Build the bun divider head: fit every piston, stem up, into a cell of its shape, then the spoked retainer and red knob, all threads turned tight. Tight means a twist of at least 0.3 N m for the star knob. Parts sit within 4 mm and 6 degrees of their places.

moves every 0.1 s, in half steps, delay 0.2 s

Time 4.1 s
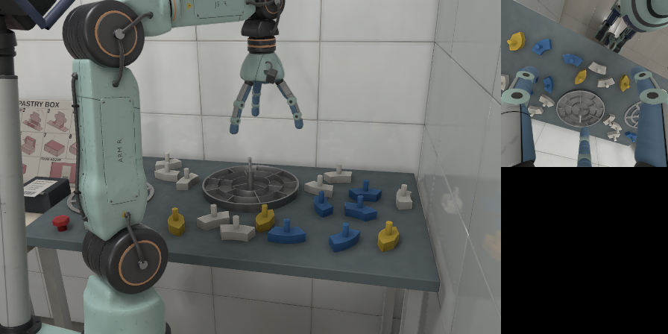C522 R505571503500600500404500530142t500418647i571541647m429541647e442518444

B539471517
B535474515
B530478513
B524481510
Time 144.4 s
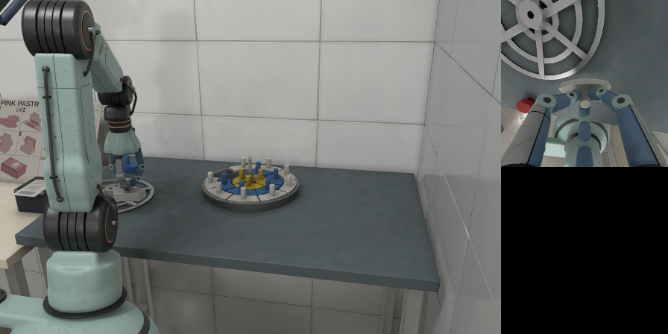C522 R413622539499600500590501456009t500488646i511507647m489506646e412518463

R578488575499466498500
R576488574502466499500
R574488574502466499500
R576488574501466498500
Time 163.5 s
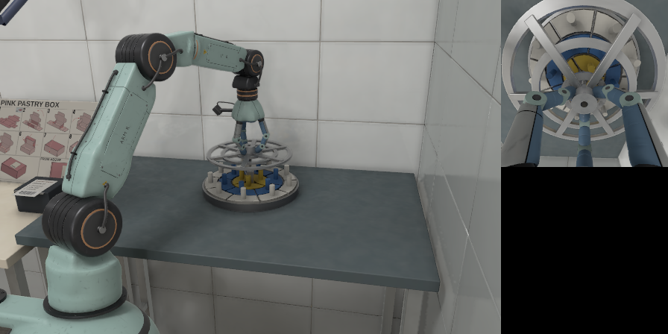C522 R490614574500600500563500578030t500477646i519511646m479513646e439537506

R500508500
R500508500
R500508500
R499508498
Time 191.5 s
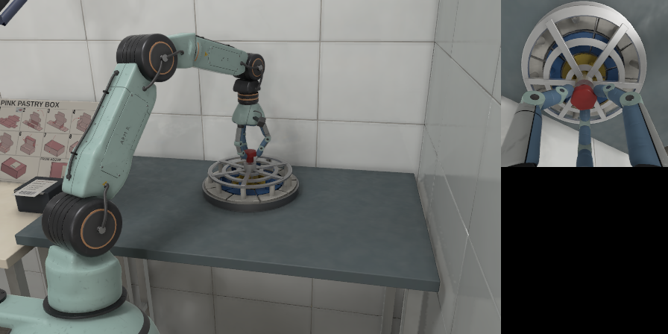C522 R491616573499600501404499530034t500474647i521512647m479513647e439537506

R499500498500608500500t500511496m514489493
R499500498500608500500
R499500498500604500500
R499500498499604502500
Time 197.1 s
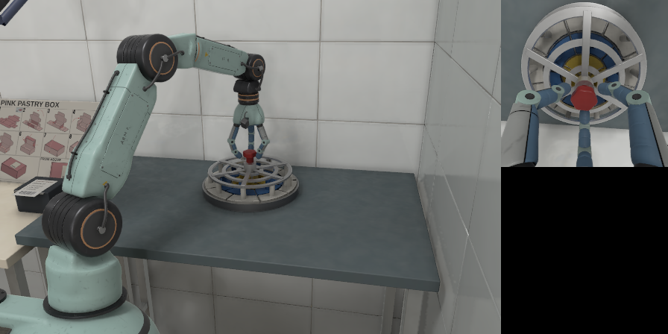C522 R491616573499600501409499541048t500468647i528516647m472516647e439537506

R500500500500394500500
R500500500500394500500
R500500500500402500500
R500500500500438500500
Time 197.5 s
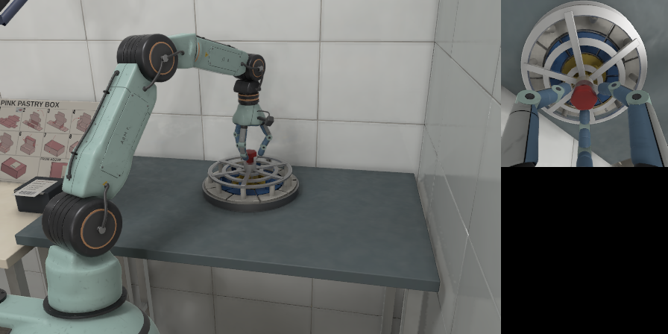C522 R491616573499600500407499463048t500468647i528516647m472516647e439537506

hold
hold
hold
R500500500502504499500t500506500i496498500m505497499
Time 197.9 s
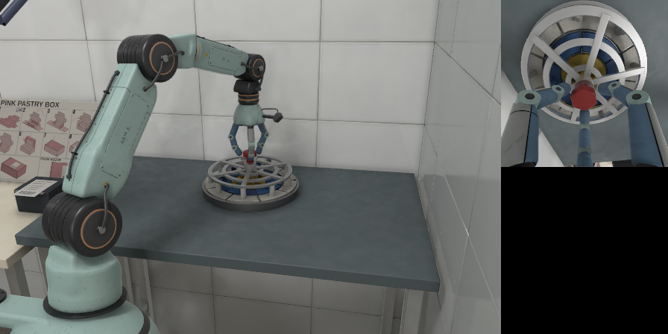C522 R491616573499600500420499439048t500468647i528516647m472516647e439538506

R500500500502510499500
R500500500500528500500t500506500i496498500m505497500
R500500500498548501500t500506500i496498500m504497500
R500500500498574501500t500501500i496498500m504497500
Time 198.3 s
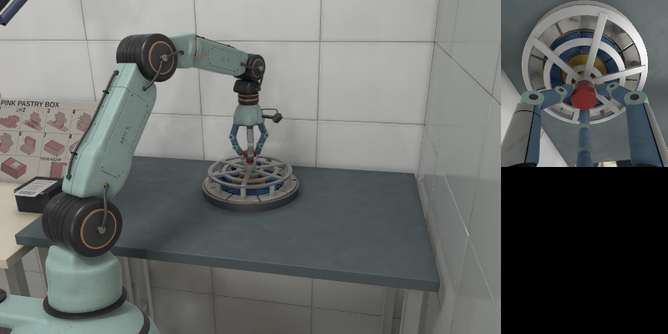C522 R491616573499600501415500448038t500473647i524514646m477514647e439537506

R500500500500596500500i496498500m500499500
R499500498500604500500t500503499i499499500m502499499
R499500498500606500500t500508497i495497497m507496497
R500500500500606500500t500512495i490494495m513492494
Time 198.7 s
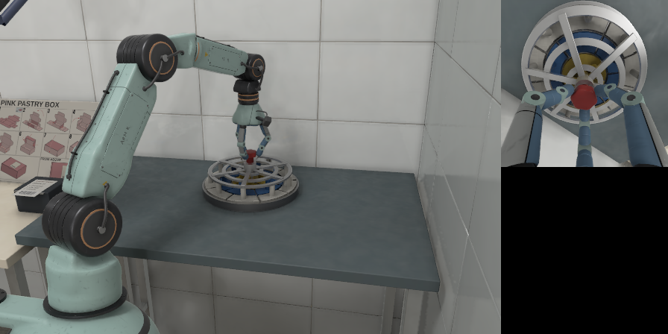C522 R491616573499600501401499510036t500473647i522513647m477513647e439537506

R500500500500608500500t500514495i487492494m516490493
R500500500498608501500
R499500498498608501500m514489493
R499500498500606500500
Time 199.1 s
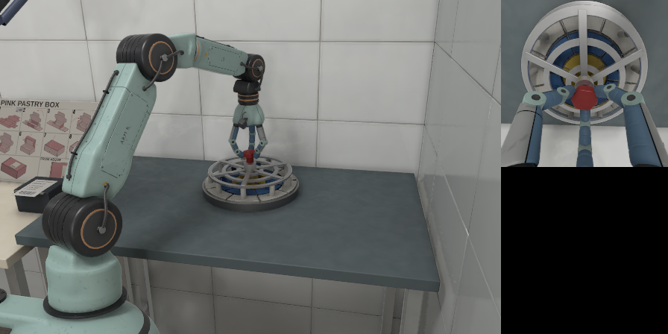C522 R491616573500600501438499578033t500476647i521512646m479514647e439537506

R500500500500606500500
R500500500500608500500
R500500500500606500500
R499500498500604500500
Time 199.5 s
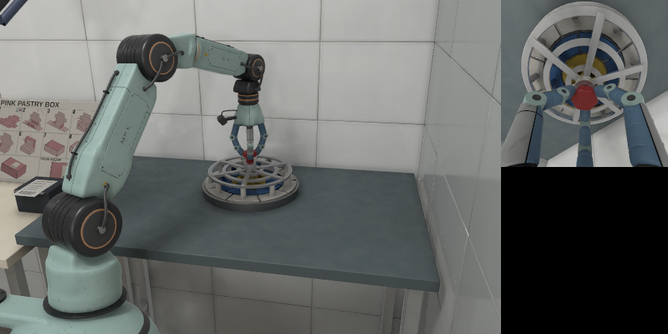C522 R491616573500600500513500599033t500476647i521512646m479514647e439537506

R499500498500606500500
R499500498500606500500t500511496i486493494m514488493
R500500500500608500500
R499500498500608500500
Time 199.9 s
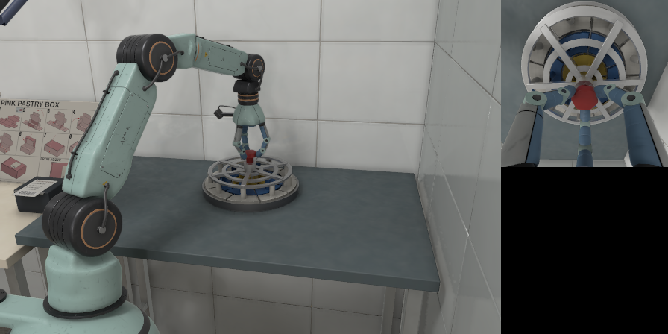C522 R491617573500600500579500561033t500476647i521513646m479514647e439537506

R499500498500608500500
R499500498500604500500
R499500498500604500500
R499500498500606500500
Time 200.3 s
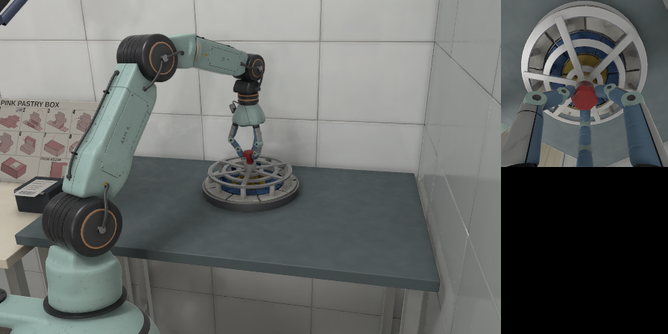C522 R491617573500600500599500485033t500476647i521513646m479513647e439537506

R499500498500608500500
R499500498500606500500
R499500498500608500500
R499500498500606500500
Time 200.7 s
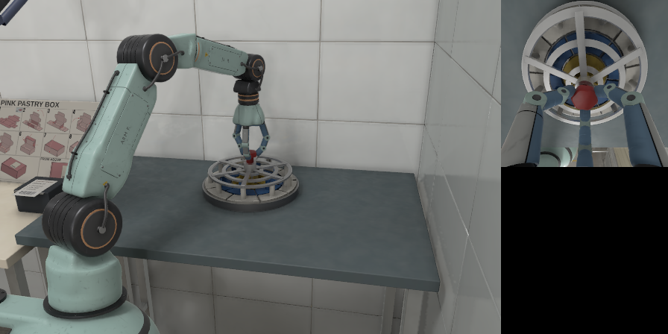C522 R491617573500600500559501419033t500476647i521512646m479513647e439537506

R499500498500608500500t500512495i486494494m513488493
R499500498500608500500
R499500498500598500500
R499500498500562500500
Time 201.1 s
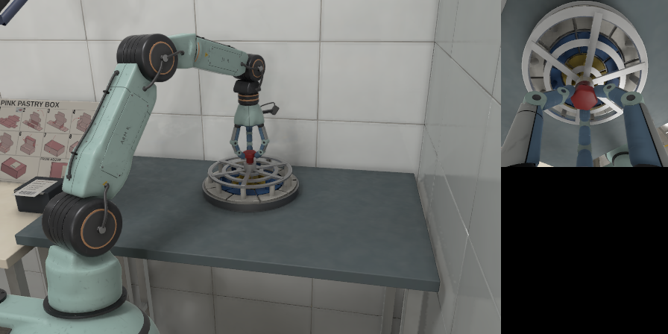C522 R491617573500600501483501401033t500475647i521512646m479512647e439537506

R498500501500524500500
Rt500511496i489496496m511491495
Rt500509497i491497497m509492496
Rt500508497i493497497m508494496
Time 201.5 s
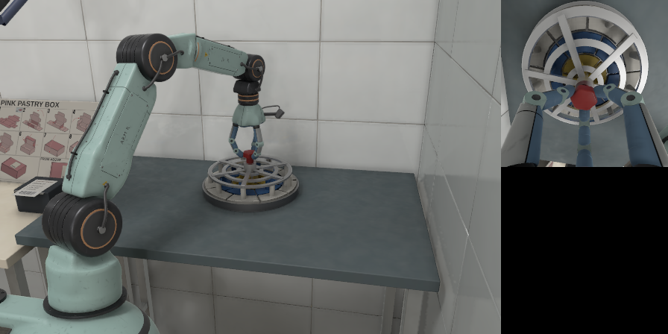C522 R491617573500600501457501410033t500475647i521512646m478512647e439537506

R500500500498496501500t500503499i497499499m503498499
R500500500500488500500t500499500i501500500m499500500
R500500500500472500500t500497500i503501500m498501500
R498500499500452500500t500495500i504502500m496502500
R500500500500426500500t500493500i506503500m495504500
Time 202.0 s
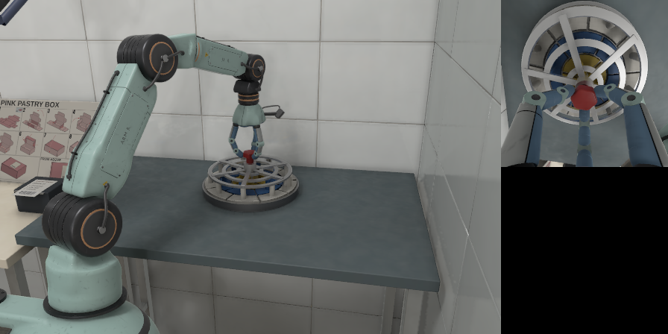C522 R491617573500600501463501407036t500474647i522513646m477513647e439537506

R500500500500406500500t500496499i504502500m496503500
R500500500500394500500
R500500500500394500500
R500500500500394500500
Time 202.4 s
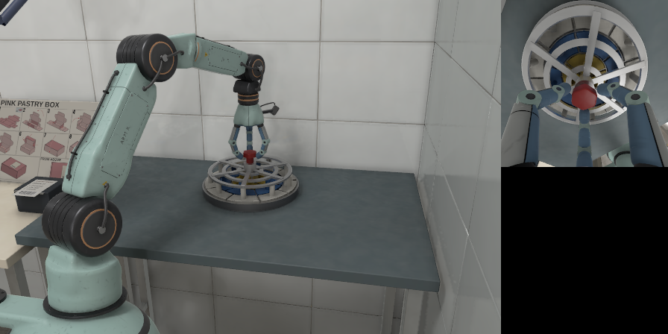C522 R491617573500600500521500402048t500467647i527516646m473516647e439537506

R500500500500392500500
R500500500500392500500
R500500500500394500500t500501500
R500500500500394500500
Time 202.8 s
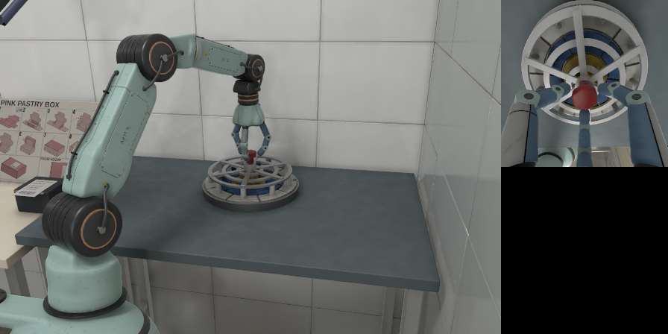C522 R491617573500600500584500447048t500467646i527516646m472516647e439537506

R500500500500394500500
R500500500500392500500
R500500500500396500500
R500500500500396500500
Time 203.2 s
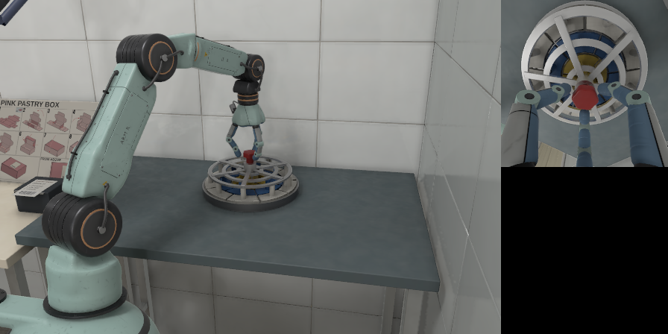C522 R491617573500600501597500524047t500468646i527516646m472516647e439537506

R500500500500392500500
R500500500500394500500
R500500500500394500500
R500500500500392500500
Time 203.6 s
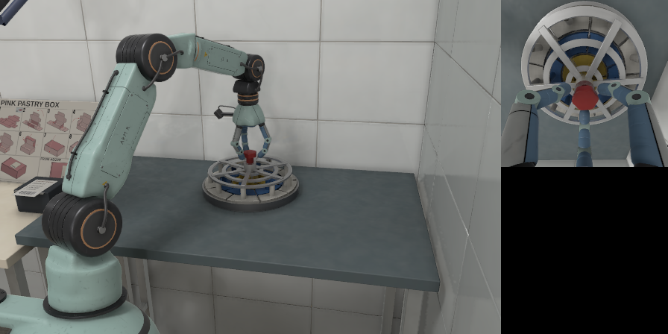C522 R491617573500600501552499585047t500468646i527516646m472516647e439537506

R500500500500394500500
R500500500500394500500
R500500500500394500500
R500500500500394500500
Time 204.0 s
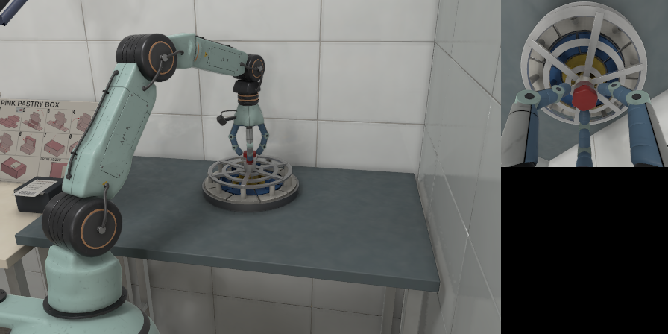C522 R491617573499600501475499597047t500468646i527516646m472516647e439537506

R500500500500394500500
R500500500500394500500
R500500500499392498500
R500500500499394498500
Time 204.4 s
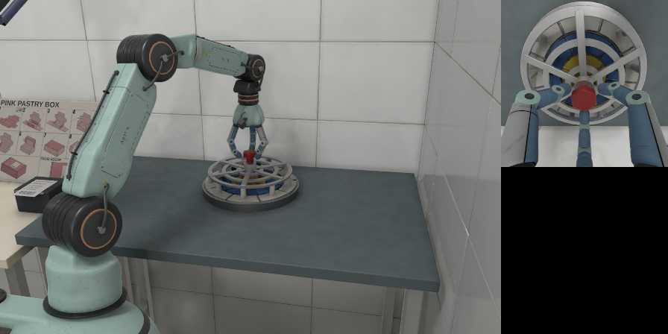C522 R491617573499600501413499550047t500468646i527516646m472516647e439537506

R500500500500392500500
R500500500500394500500
R500500500502402499500
R500500500500440500500
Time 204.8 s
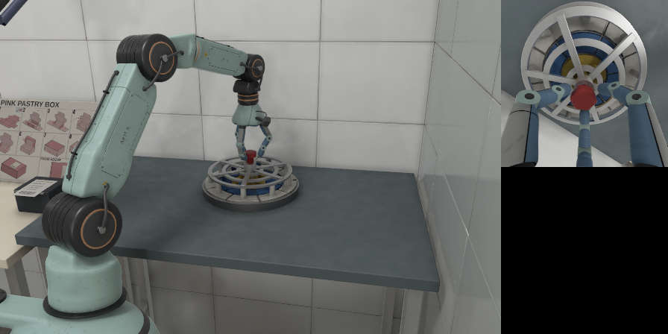C522 R491617573500600500404500472047t500468646i527516646m472516647e439537506

R500500500500476500500
hold
hold
R500500500500506500500t500504500i496498500m505497499
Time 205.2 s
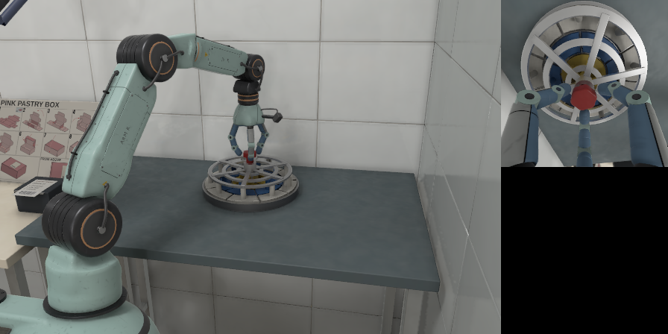C522 R491617573500600501421500439047t500468646i527516646m472516647e439537506

R500500500500512500500
R500500500500528500500t500504500i496498500m505497500
R500500500500548500500t500504500i496498500m504498500
R500500500500574500500t500504500i496498500m504498500
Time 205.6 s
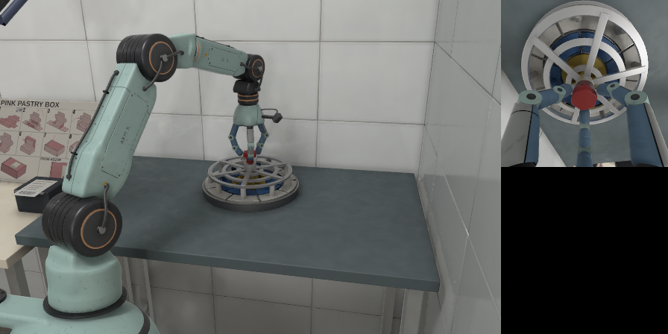C522 R491617573500600501417500444040t500472646i524514646m476514646e439537506

R500500500500596500500t500499500i496498500m504497500
R500500500500606500500t500502499i497498499m502498499
R500502500501606502500t500506498i492496497m507495497
R502502499501604502500t500511496i488494494m512492494
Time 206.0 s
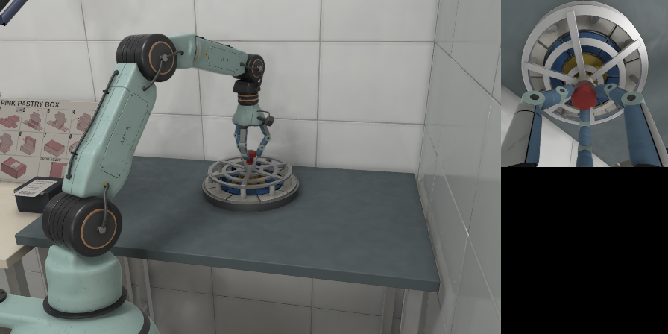C522 R491617573500600501400500501036t500473647i522512647m478513647e439537506

R502500499498606501500t500511496i487494494m513491493
R500500500498606501500
R499500498500608500500i487493494m513490494
R499500498500606500500m512490494
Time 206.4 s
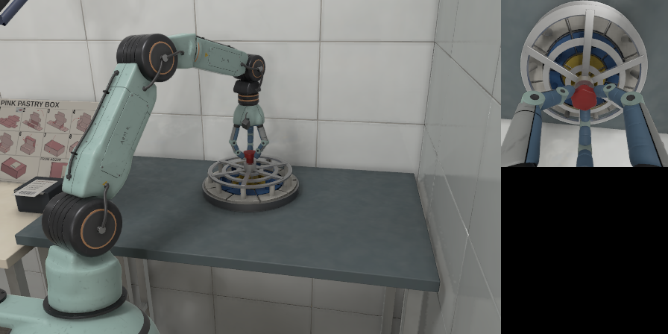C522 R491617573499600500430499571033t500475646i521512646m479513646e439538506

R499500498500606500500
R501500498500606500500
R501500498500608500500
R499500498501608502500
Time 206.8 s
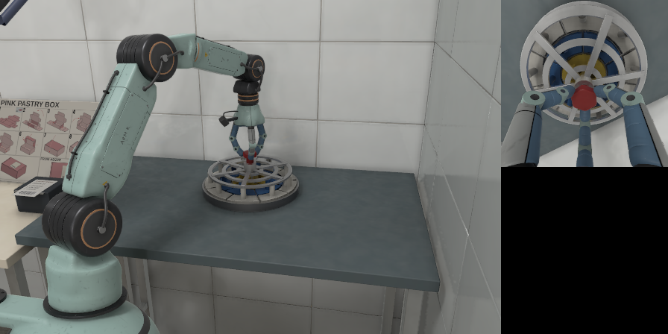C522 R491617574500600501502499600033t500475646i521512646m479513646e439537506

R499500498501606502500
R499500498498606501500
R499500498498606501500
R499500498500608500500
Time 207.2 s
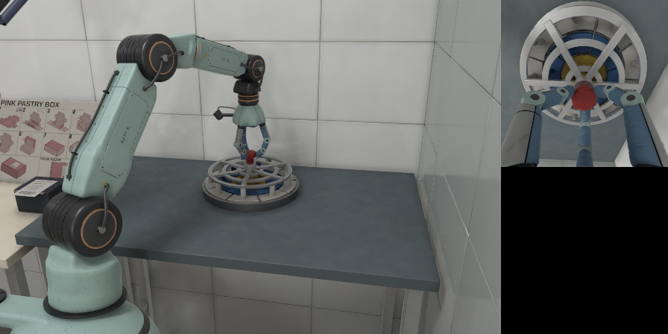C522 R491617574500600501573500569033t500475646i521512646m479513646e439537506

R499500496500608500500
R499500498500608500500t500509497i485496494m510488494
R498500499500600500500
R498500499500578500500
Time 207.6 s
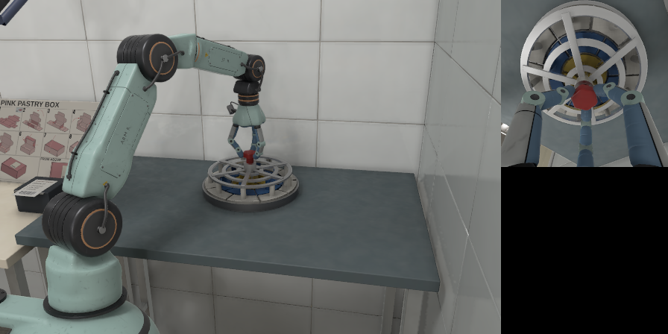C522 R491617573500600501600500496033t500475646i522511646m481514646e439537506

R500500500500552500500i483497494m508486495
R500500500500540500500
R500500500500486500500i482499494m507485495
hold
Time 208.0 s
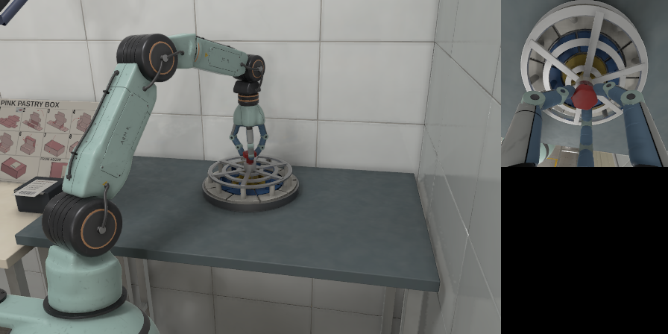C522 R491617573500600501585501447033t500475646i523510646m482515646e439537506

Ri482499493m507485494
hold
hold
R498500499500506500500t500513495i481495492m513484491
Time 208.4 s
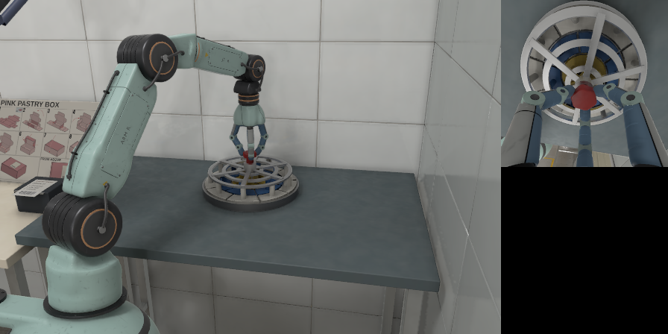C522 R491617573500600501590500456033t500475646i521512646m480513646e439537506

R498500499500512500500t500522489i470489482m524478482
R498500499500516500500t500529484i463484474m532474474
R498500499500522500500t500529484i462484473m531473473
R499500498500524500500i462485473
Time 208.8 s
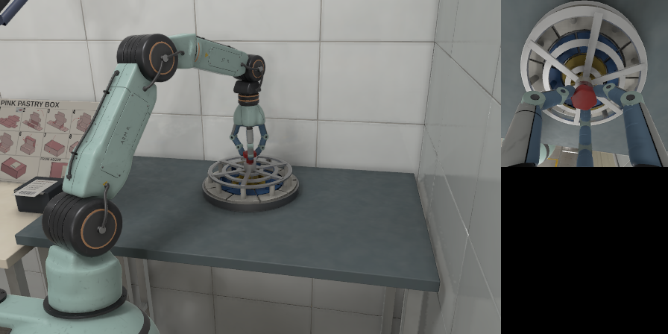C522 R491617573500600501587501451031t500476646i521511646m481514646e439537506

R500500500500524500500i461486473
R500500500500518500500i460487473m528471474
R500500500500514500500
R500500500500512500500
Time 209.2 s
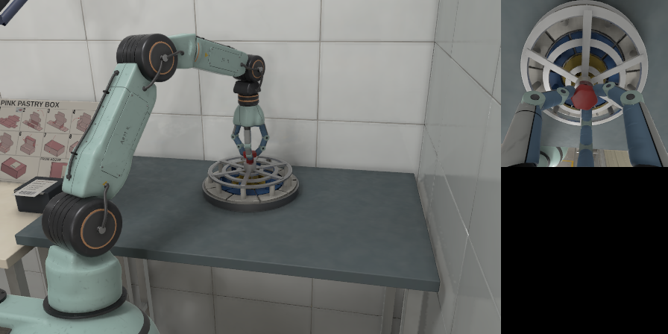C522 R491617573500600501579501439031t500476646i522510646m483514645e439537506

R500500500500498500500
Ri459488473m527470474
hold
hold
